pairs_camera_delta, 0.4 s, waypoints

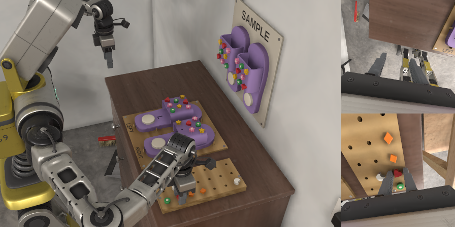R 28 245 1113, 0 76 65, 34 61 -72, 25. L -239 -204 1447, 0 76 64, 31 61 -73, 56. Base. Camera 920, 0 -76 -65

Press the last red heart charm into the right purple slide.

R: position x=+0 y=-1 z=-1 grip=-25 | base forward=+0 left=+0 turn_left=+0.0
